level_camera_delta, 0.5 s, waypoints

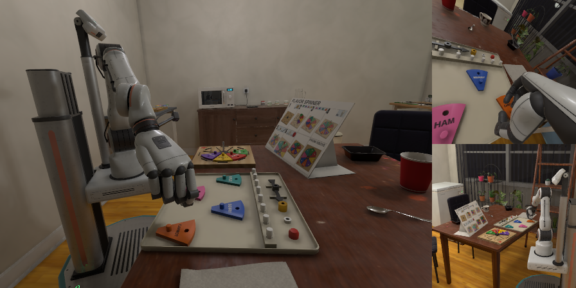R -112 284 477, -1 100 2, 69 2 -73, 10, tips 24 44 155, 25 90 156, 9 62 105, -14 57 94, -30 55 84. Base. Camera 336, -1 26 96, 100 4 0

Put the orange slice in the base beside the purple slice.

R489517440499469498501t500500500i500500500m500501500r500500499l500500500
